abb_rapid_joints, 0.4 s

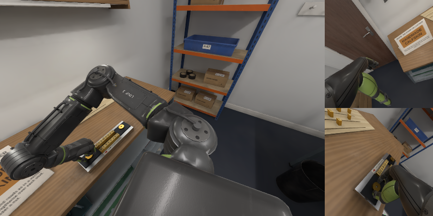R joints 99 22 -115 101 86 -103 168, 438 -168 47, 0 0 -100, -1 -100 0, 13, tips 16 27 124, 15 66 126, 7 45 63, -10 42 56, -22 42 51. L joints 98 81 -47 121 94 -104 39, 350 353 344, 0 0 -100, -100 0 0, 96, tips 15 12 123, 21 -106 124, 4 -106 125, -13 -107 122, -28 -104 102. Torso joints 361. Base. Head -70 42. Camera 51 -77 536, 25 -70 -67, -94 -34 0
T_ROB_R: MoveAbsJ [98.5,22.4,-114.9,101.2,85.7,-103.4,167.7], vmax, fine, tool0;
T_ROB_R: g_MoveTo 12.9;
T_ROB_R: Set_thumb [15.6,27.5,124.2];
T_ROB_R: Set_index [15.1,66.0,125.8];
T_ROB_R: Set_middle [6.8,44.6,62.6];
T_ROB_R: Set_ring [-10.3,42.5,56.2];
T_ROB_R: Set_little [-21.9,41.5,51.3];
T_ROB_L: MoveAbsJ [97.6,80.7,-46.7,121.1,93.5,-104.5,39.1], vmax, fine, tool0;
T_ROB_L: g_MoveTo 96.0;
T_ROB_L: Set_thumb [15.1,12.0,123.1];
T_ROB_L: Set_index [21.1,-105.7,124.2];
T_ROB_L: Set_middle [4.0,-106.2,125.3];
T_ROB_L: Set_ring [-12.5,-106.9,121.5];
T_ROB_L: Set_little [-28.1,-104.4,102.2];
Set_torso [360.8];
Set_base [0.0,0.0,0.0];
Set_head [-70.0,42.3];

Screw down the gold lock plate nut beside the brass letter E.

T_ROB_R: MoveAbsJ [102.0,26.0,-118.6,112.4,73.1,-96.4,151.3], vmax, fine, tool0;
T_ROB_R: g_MoveTo 22.0;
T_ROB_R: Set_thumb [14.7,21.2,124.1];
T_ROB_R: Set_index [15.7,73.4,124.9];
T_ROB_R: Set_middle [6.8,43.6,67.6];
T_ROB_R: Set_ring [-9.4,40.6,58.9];
T_ROB_R: Set_little [-20.8,39.5,53.4];
T_ROB_L: MoveAbsJ [97.5,80.7,-46.7,121.2,93.5,-104.4,39.2], vmax, fine, tool0;
